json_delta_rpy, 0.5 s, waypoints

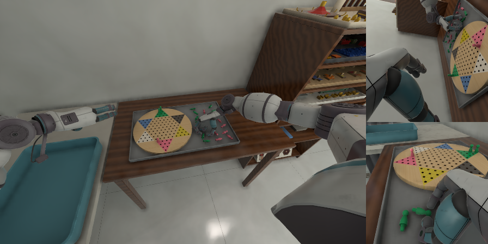R 605 -385 7, -40 36 -84, 67 74 0, 9, tips 25 37 133, 26 79 135, 9 54 93. L 730 112 266, 72 -24 -66, 12 97 -22, 119, tips 21 14 152, 30 -130 154, 6 -130 154. Base. Camera 188 -35 683, 62 -30 -72, -44 -90 0

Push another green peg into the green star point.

{"right": {"position": {"x": -0.1, "y": 0.1, "z": -3.3}, "grip": 0.06, "thumb": {"thumb_x": -1.0, "thumb_y": 0.6, "thumb_z": 0.8}, "index": {"index_x": 0.0, "index_y": -0.3, "index_z": -0.1}, "middle": {"middle_x": -0.8, "middle_y": 0.7, "middle_z": -0.5}}, "left": {"position": {"x": 0.0, "y": 0.1, "z": -0.4}, "rotation": {"roll": -0.1, "pitch": 0.1, "yaw": 0.4}, "thumb": {"thumb_x": 0.0, "thumb_y": -0.1, "thumb_z": 0.0}, "index": {"index_x": 0.0, "index_y": 0.1, "index_z": 0.0}, "middle": {"middle_x": 0.0, "middle_y": 0.1, "middle_z": 0.0}}, "base": {"forward": 0.0, "left": -0.2, "turn_left": 0.0}}
